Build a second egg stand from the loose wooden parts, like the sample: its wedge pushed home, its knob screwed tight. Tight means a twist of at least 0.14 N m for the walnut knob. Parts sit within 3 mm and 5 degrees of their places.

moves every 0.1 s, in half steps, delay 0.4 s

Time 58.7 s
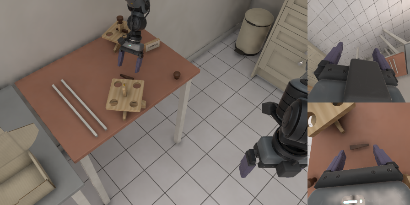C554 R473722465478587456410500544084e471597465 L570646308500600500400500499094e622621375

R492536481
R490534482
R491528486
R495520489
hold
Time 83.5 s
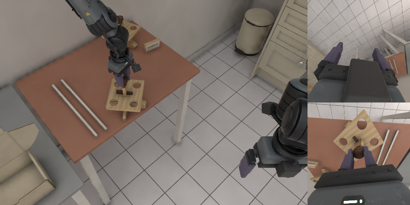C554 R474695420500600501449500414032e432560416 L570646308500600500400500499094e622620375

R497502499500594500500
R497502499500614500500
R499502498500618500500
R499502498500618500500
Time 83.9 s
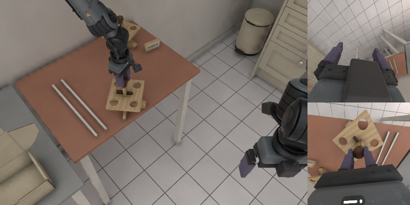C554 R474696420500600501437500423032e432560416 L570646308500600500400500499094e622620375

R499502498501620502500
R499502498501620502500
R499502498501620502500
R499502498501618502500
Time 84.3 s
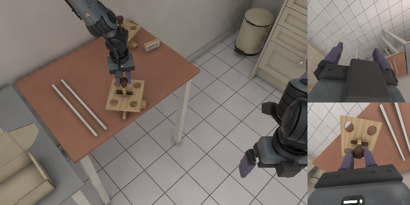C554 R474696420501600501400501498032e432560416 L570646308500600500400500499094e622620375

R499502498499618503500
R499502498501618502500
R499502496500620500500
R497502497500620500500
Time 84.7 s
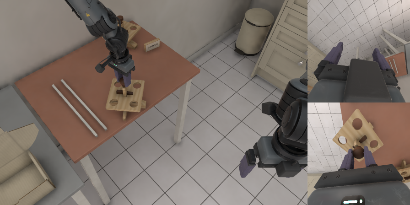C554 R474696420501600501436500577032e432560416 L570646308500600500400500499094e622620375

R497502497501618502500
R499502496501618502500
R499502496500618500500
R499502496500618500500
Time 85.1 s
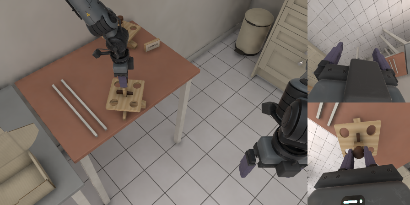C554 R474696420501600500521500598032e432560417 L570646308500600500400500499094e622620375

R499502496500620500500
R499502498501620502500
R497502497501618502500
R497502497498618501500
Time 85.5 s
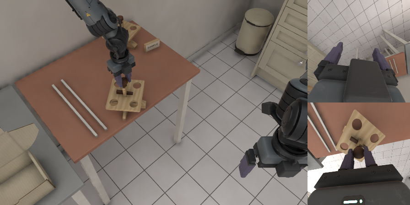C554 R474696420500600500589500545032e432560417 L570646308500600500400500499094e622620375

R497502497498618501500
R497502499501618502500
R497502499501610502500
R497502499501570502500
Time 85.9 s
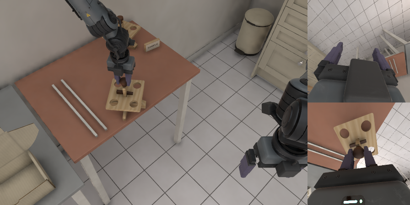C554 R474696420500600500591500459032e432560417 L570646308500600500400500499094e622620375

hold
R497502499501504502500
hold
R500500500500500500500
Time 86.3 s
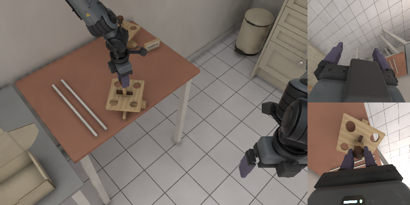C554 R474696420500600500540500408032e432560417 L570646308500600500400500499094e622620375

hold
hold
hold
R500500500500500500512
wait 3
R500500500500496500500
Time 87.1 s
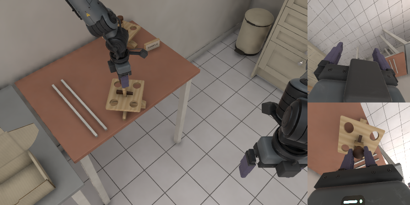C554 R474696420500600500538500407032e432560417 L570646308500600500400500499094e622620375

R500500500500460500500
R500498500500412500500
R500498500500388500500
R499500498500384500500
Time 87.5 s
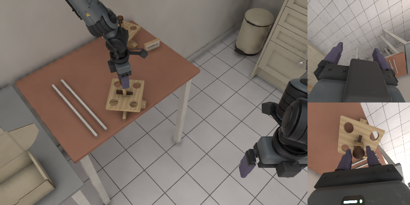C554 R474696420500600500539500408044e432560417 L570646308500600500400500499094e622620375

R499500498500382500500
R500500500500382500500
R500500500500382500500
R500500500500382500500
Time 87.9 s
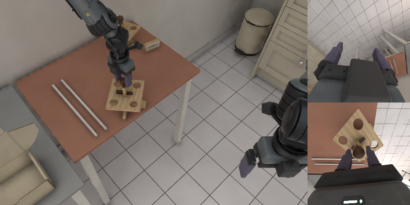C554 R474696420500600500592500460044e432560417 L570646308500600500400500499094e622620375

R500500500500382500500
R500500500500382500500
R500500500500382500500
R500500500500384500500
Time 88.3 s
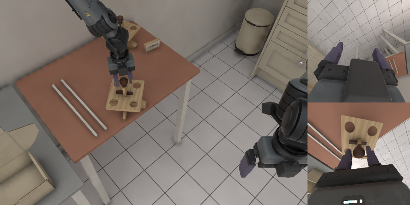C554 R474696420500600500588500547044e432560417 L570646308500600500400500499094e622620375

R500500500500382500500
R500500500500382500500
R500500500500382500500
R500500500500382500500
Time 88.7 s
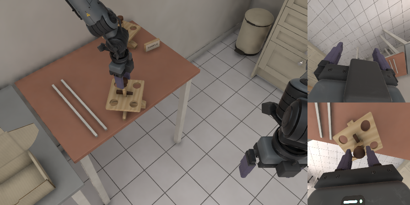C554 R474696419500600500519500598044e432560417 L570646308500600500400500499094e622620375

R500500500500382500500
R500500500500384500500
R500500500500382500500
R500500500500382500500
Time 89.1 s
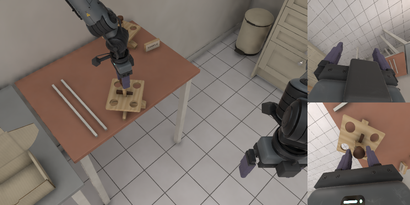C554 R474696419500600500435500576044e432560416 L570646308500600500400500499094e622620375

R500500500500382500500
R500500500500386500460
R500500500500422500460
R500500500502470499460
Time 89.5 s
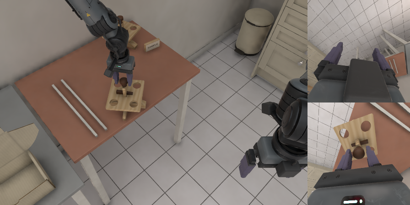C554 R474696420500600500400500497044e432560416 L570646308500600500400500499094e622620375

hold
R500500500500500500467
hold
R500500500500504500500
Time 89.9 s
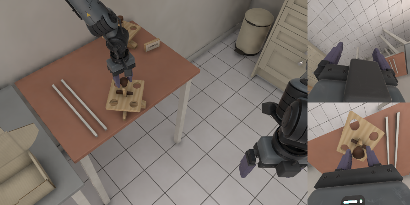C554 R474696420500600500418500443033e432560416 L570646308500600500400500499094e622620375

R500500500500540500500
R500500500500586500500
R500500500500612500500
R500500500498618501500
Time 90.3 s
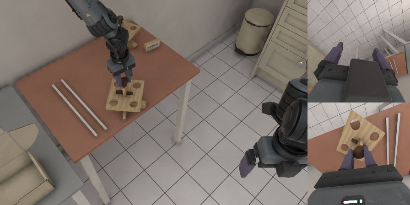C554 R474696420500600501417500444032e432560416 L570646308500600500400500499094e622620375

R500500500498618501500
R500500500500618500500
R500500500500618500500
R500500500500618500500
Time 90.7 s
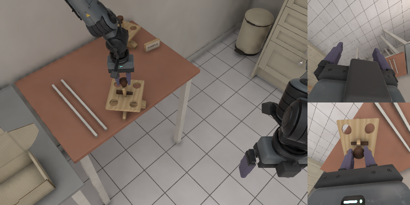C554 R474696420500600500401500516032e432560416 L570646308500600500400500499094e622620375

R500500500500618500500
R500500500500618500500
R500500500500618500500
R499500498500618500500
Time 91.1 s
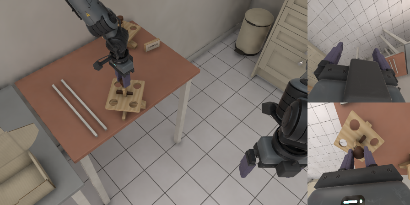C554 R474696420500600500451500587032e432560416 L570646308500600500400500499094e622620375

R499500498500618500500
R499500498500618500500
R500500500501618502500
R500500500501618502500
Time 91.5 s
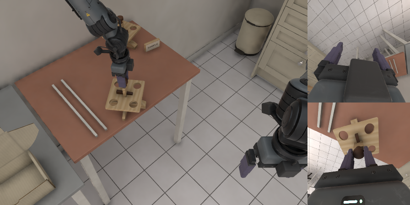C554 R474696420500600500538500593032e432560417 L570646308500600500400500499094e622620375

R498500501500618500500
R497500499500618500500
R497500499500618500500
R500500500501618502500
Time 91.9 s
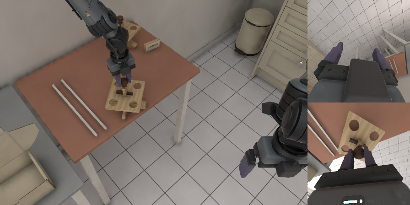C554 R474696420500600500596500528032e432560417 L570646308500600500400500499094e622620375

R500500500501618502500
R500500500500614500500
R498500501500578500500
hold
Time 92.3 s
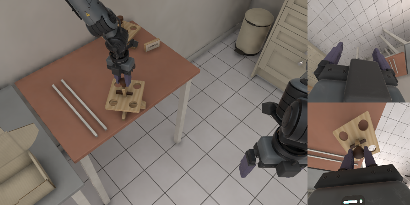C554 R474696420500600500582500442032e432560417 L570646308500600500400500499094e622620375

hold
hold
R500500500500500500512
hold
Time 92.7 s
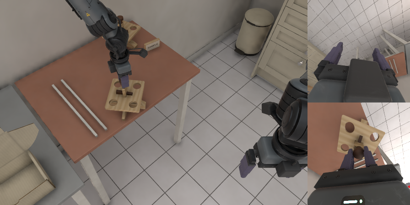C554 R474696420500600500538500408032e432560417 L570646308500600500400500499094e622620375

hold
hold
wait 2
R500500500500482500500
R500500500500436500500
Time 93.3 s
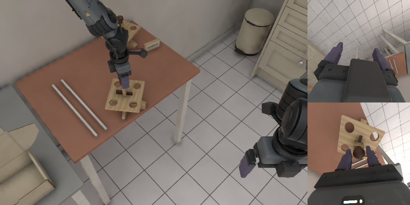C554 R474696420500600500538500408044e432560417 L570646308500600500400500499094e622620375

R500500500500398500500
R500500500500384500500
R500500500500384500500
R500500500500382500500
R500500500500382500500
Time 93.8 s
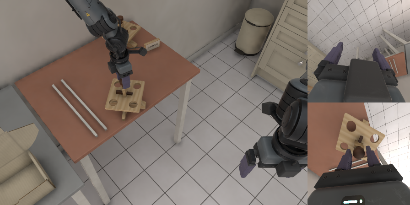C554 R474696420500600500566500425044e432560417 L570646308500600500400500499094e622620375

R498500501500382500500
R498500501500382500500
R500500500500382500500
R502500499500382500500
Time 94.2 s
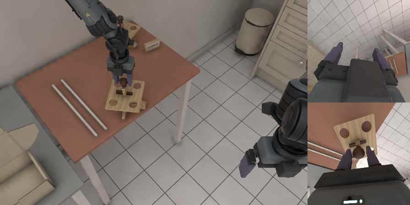C554 R474696419500600500600500504044e432560417 L570646308500600500400500499094e622620375

R502500499500384500500
R500500500500384500500
R500500500500382500500
R500500500500382500500
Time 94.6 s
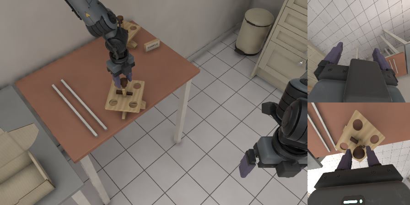C554 R474696420500600500559500581044e432560417 L570646308500600500400500499094e622620375

R500500500499382498500
R500500500499382498500
R498500501500382500500
R500500500500382500500
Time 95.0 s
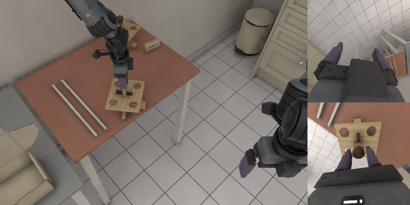C554 R474696420500600501474499597044e432560417 L570646308500600500400500499094e622620375

R500500500500382500500
R500500500499382498500
R500500500499382498500
R500500500500402500460
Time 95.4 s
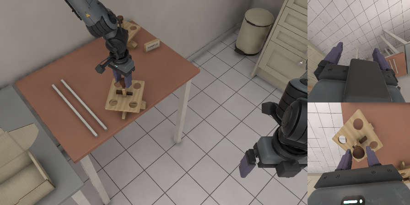C554 R474696420500600501408500540044e432560416 L570646308500600500400500499094e622620375

R500500500500448500460
R500500500500484500460
hold
R500500500500500500463
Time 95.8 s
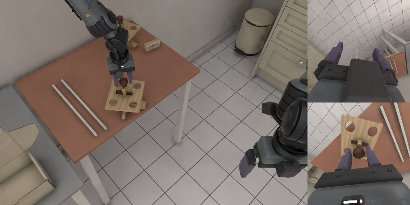C554 R474696420500600500411500455044e432560416 L570646308500600500400500499094e622620375

hold
R500500500500520500500
R500500500500566500500
R500500500500602500500
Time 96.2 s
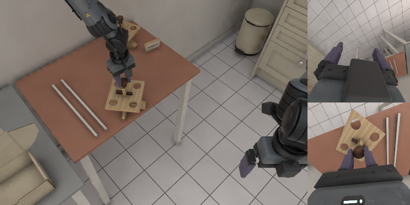C554 R474696420500600500418500443032e432560416 L570646308500600500400500499094e622620375

R500500500500616500500
R500500500500618500500
R500500500500618500500
R500500500501616502500
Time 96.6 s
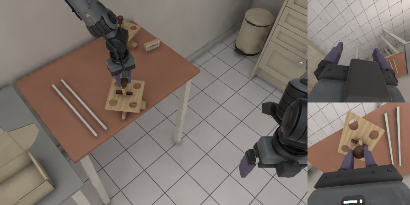C554 R474696420500600500404500472032e432560416 L570646308500600500400500499094e622620375

R500500500501616502500
R500500500500618500500
R498500501500618500500
R500500500501618502500
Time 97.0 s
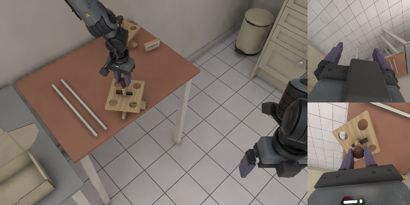C554 R474696420500600500418500558032e432560416 L570646308500600500400500499094e622620375

R500500500501618502500
R500500500500618500500
R498500501500618500500
R501500502500618500500
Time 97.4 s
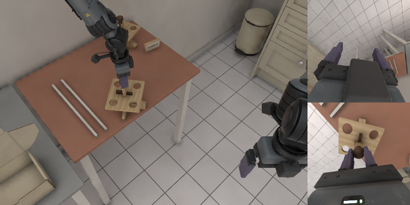C554 R474696419500600500494500600032e433560417 L570646308500600500400500499094e622620375

R501500502500618500500
R500500500500618500500
R500500500500618500500
R500500500500618500500
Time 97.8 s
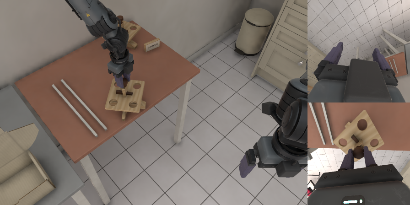C554 R474696419500600500574500567032e433560417 L570646308500600500400500499094e622620375

R500500500500618500500
R500500500500618500500
R500500500500618500500
R500500500500600500500
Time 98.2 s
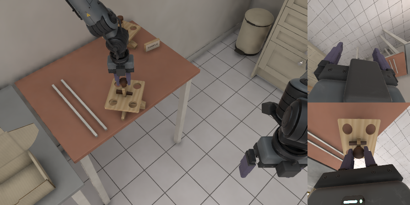C554 R474696420500600500599500484032e433561417 L570646308500600500400500499094e622620375

R500500500500554500500
hold
hold
R500500500500500500512
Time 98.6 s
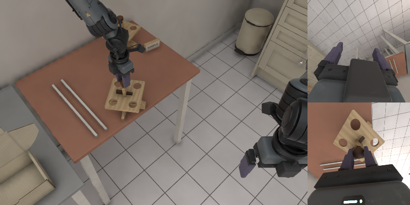C554 R474696420500600500550500414032e433561417 L570646308500600500400500499094e622620375

hold
hold
hold
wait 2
R500500500500496500500
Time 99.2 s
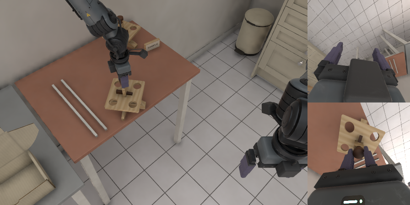C554 R474696420500600500537500407032e433561417 L570646308500600500400500499094e622620375

R500500500500460500500
R500500500500412500500
R500500500500388500500
R500500500502384499500
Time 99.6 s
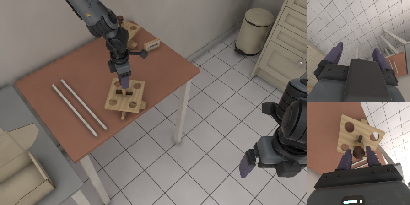C554 R474696420500600500538500407044e433561417 L570646308500600500400500499094e622620375

R500500500502382499500
R500500500500382500500
R500500500499382498500
R500500500499382498500
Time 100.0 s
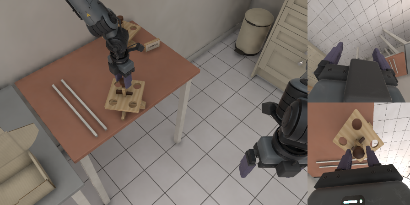C554 R474696420500600500587500450044e433561417 L570646308500600500400500499094e622620375

R500500500500382500500
R500500500500382500500
R500500500500382500500
R500500500500382500500
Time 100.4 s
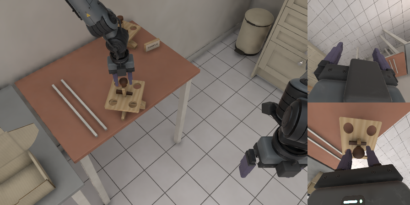C554 R474696420500600500593499537044e432560417 L570646308500600500400500499094e622620375

R500500500500384500500
R500500500500382500500
R500500500500382500500
R500500500499382498500
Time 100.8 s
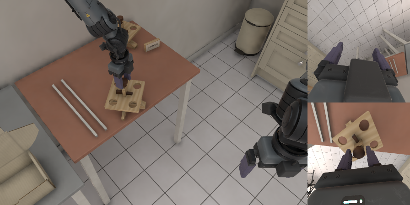C554 R474696420500600500529500596044e433561417 L570646308500600500400500499094e622620375

R500500500499382498500
R500500500500382500500
R500500500500384500500
R500500500499384498500
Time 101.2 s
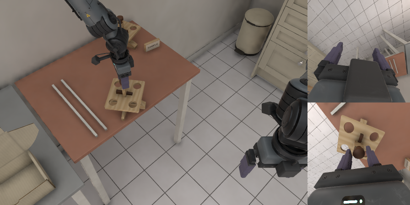C554 R474696420500600501444499583044e433561417 L570646308500600500400500499094e622620375

R499500498499382498500
R500500500500386500460
R501500502500422500460
R501500502500470500460
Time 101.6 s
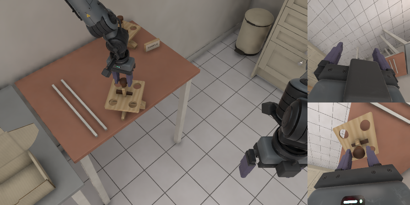C554 R474696420500600501400500508044e433561416 L570646308500600500400500499094e622620375

hold
hold
R500500500500500500466
R500500500500502500500
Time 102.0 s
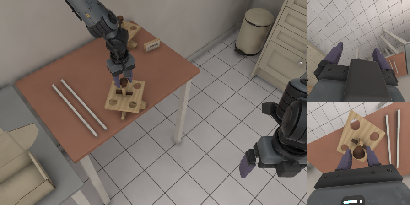C554 R474696420500600501418500443044e433561416 L570646308500600500400500499094e622620375

R500500500500540500500
R500500500500588500500
R500500500500612500500
R500500500500616500500
